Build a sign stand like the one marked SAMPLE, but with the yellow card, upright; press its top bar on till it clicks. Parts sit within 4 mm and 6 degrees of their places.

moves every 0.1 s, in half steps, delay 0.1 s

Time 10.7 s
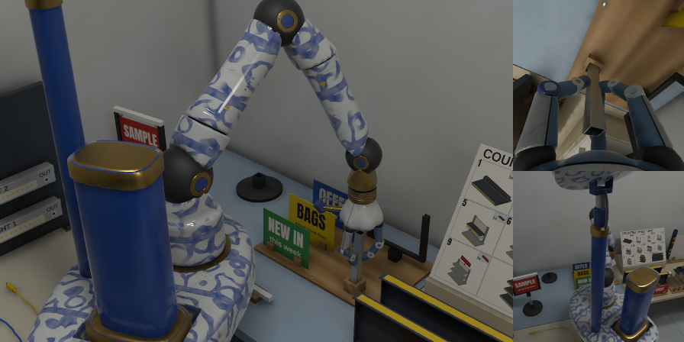C530 R548744577500600500573500569007t500479645i505504643m495505643e506612585

Rt500535477i466479462
Rm534478461
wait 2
R499480498
R495460494
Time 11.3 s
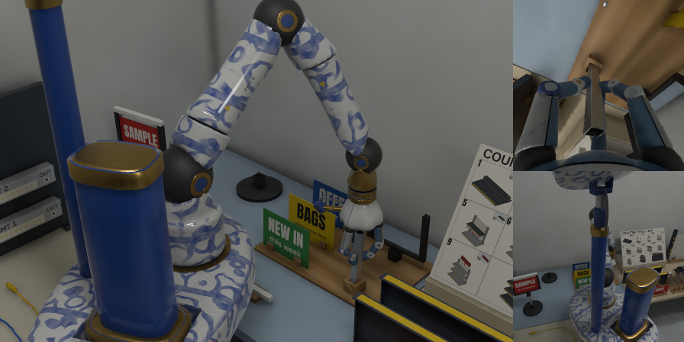C530 R548744577500600500573500569006t500479645i505505643m496505643e506612585

R492442498
R494434506
R487430529
R477430556500498500500
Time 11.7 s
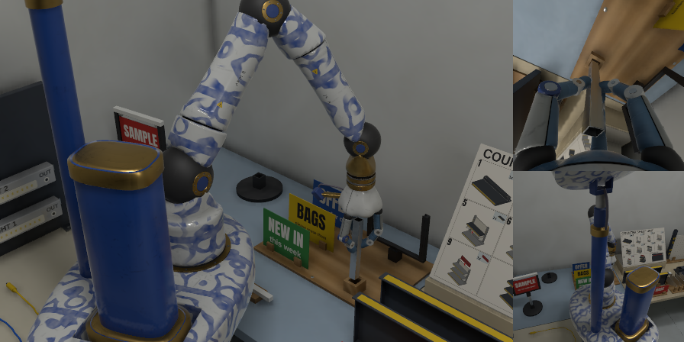C530 R547733577500600500573499569006t500479645i505505643m496505643e499606583

R466436578
R460446590500498500500
R458456598500498500500
R457464600500496500500e446494519
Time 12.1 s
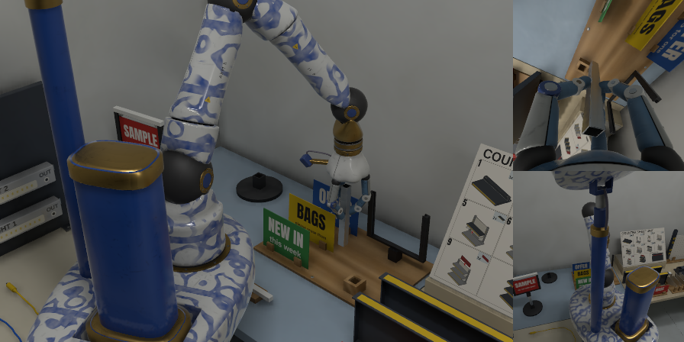C530 R541720592501600501572499569006t500479645i505505643m496505643e484599584

R457472600
R455480601502498501500
R454486603502498501500
R454490603502496501500
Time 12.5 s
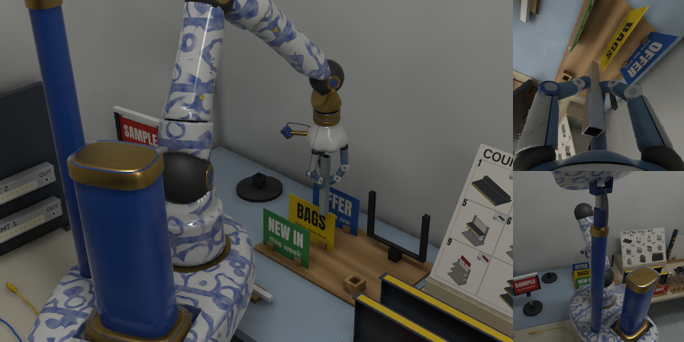C530 R532714613501600500571499571006t500479645i505505643m496505643e474599588

R454498605
R454504603502498501500
R454508605502498499500
R454512603502496499500
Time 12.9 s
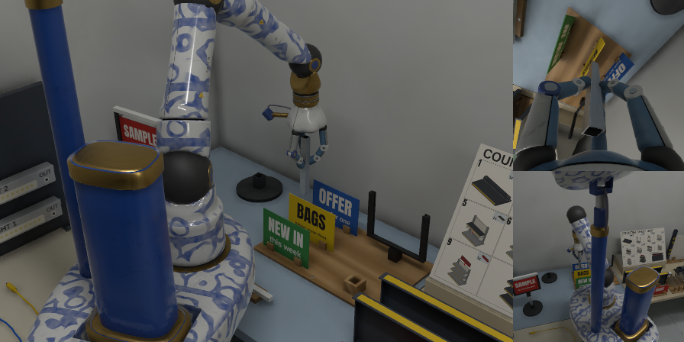C530 R522713634501600501569499572006t500479645i505505643m496505643e469602595

R457518602
R455522601502498501500
R455526601502498501500
R455530599502496499500e479554554
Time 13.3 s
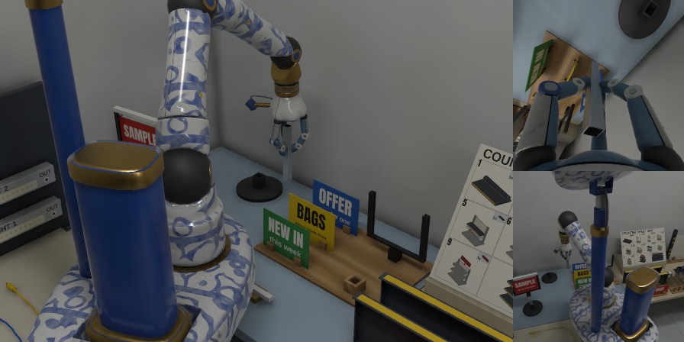C530 R512716656501600501568498573006t500479645i505505643m496505643e464610606

R458536598
R458540598
R461540593504498501500
R464538583504496501500
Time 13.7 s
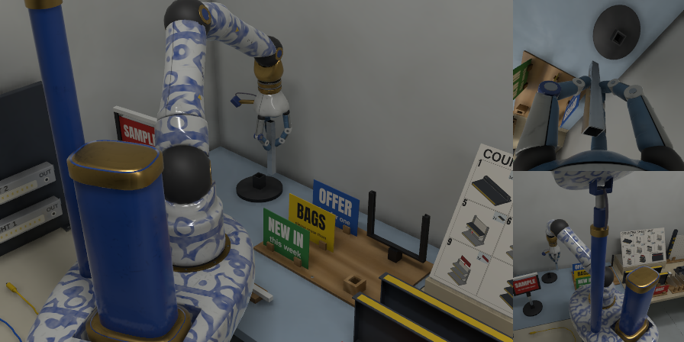C530 R503723676502600501567498574006t500479645i505505643m496505643e461623617

R473532563
R482524545
R492512525
hold
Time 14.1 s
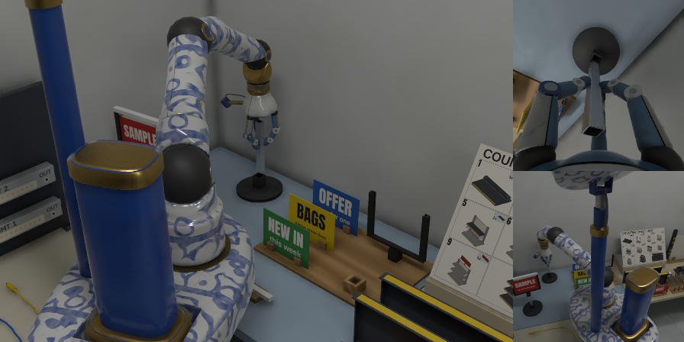C530 R497730690502600501566498575006t500479645i505505643m496505643e460634624

hold
hold
hold
hold
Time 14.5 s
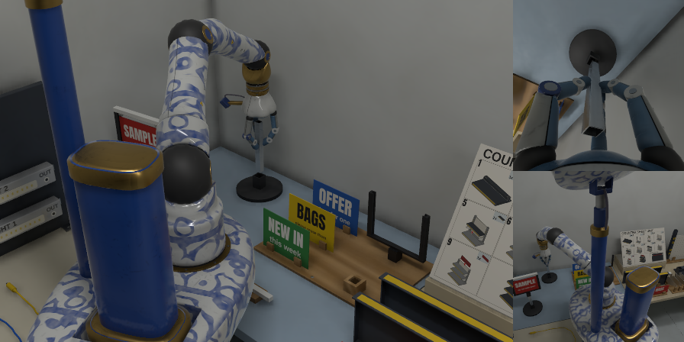C530 R497731692502600502566497575006t500479645i505505643m496505643e461635625

hold
R502498501
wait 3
R498502499501500498500
R497504497
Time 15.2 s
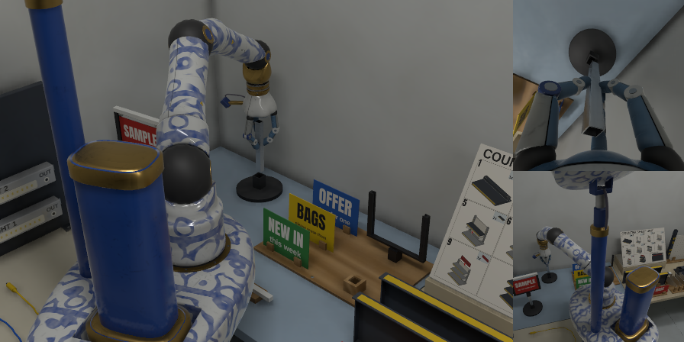C530 R497730692502600502566497575006t500479645i505505643m496505643e461635625

R495506494
R495508494502500499500
R495510494
R497508497
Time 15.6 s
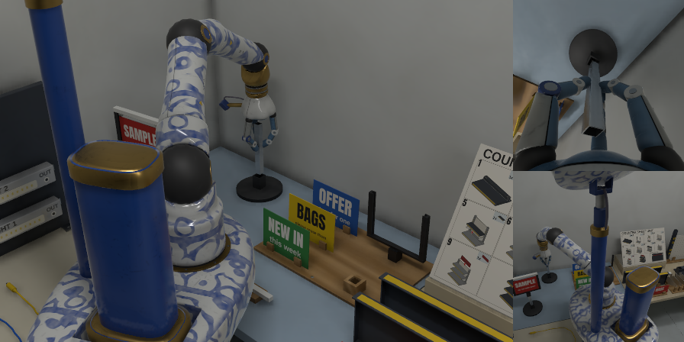C530 R496732691503600503566496575006t500479645i505505643m496505643e460635624

R499508498
R500510500
R500512500
R500510500
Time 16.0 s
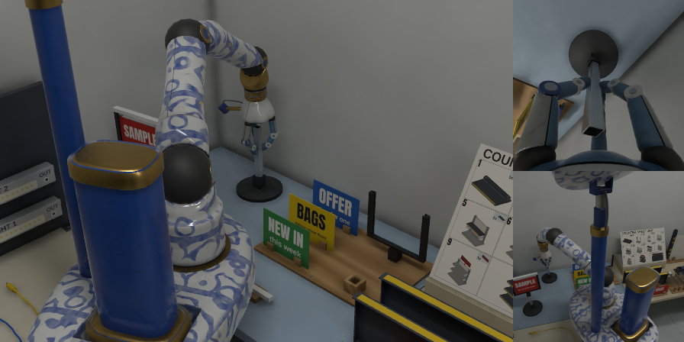C530 R496734691503600504566495575006t500479645i505505643m496505643e459635625

R500510500
R500510500
R500510500
R500510500
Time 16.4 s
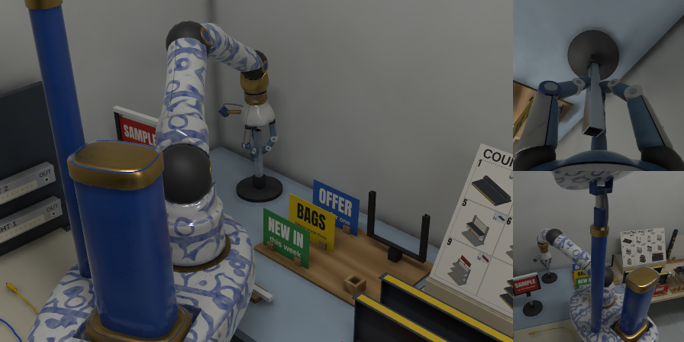C530 R496737691503600503566495575006t500479645i505505643m496505643e459636625

R500510500501500498500
R500510500
R501510498
R501510498
